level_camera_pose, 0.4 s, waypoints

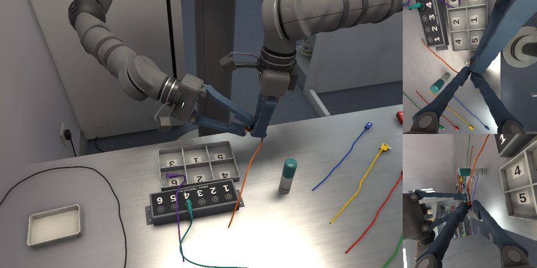R 83 533 537, 91 31 -29, -33 94 -4, 14. L 114 532 521, -11 99 -10, 8 11 99, 5. Camera 632, -2 72 69, 100 2 0
R521633384591531471467594496014 L528633380489599490508511599005

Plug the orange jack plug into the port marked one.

R521633384591531470467594496000 L528633380489599490508510599001
